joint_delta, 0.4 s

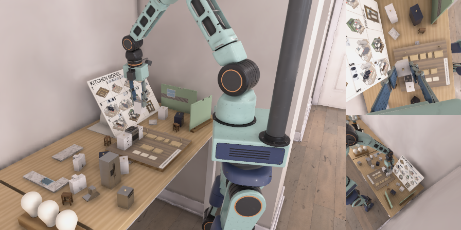R joints 29 31 0 105 -11 42 -95, 442 -269 189, -3 -13 -99, -96 27 -1, 39. Torso joints 453. Base. Camera 117 888 662, 13 -90 -41, -99 -15 1

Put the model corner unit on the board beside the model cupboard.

R500585477513495403550494 B500500500
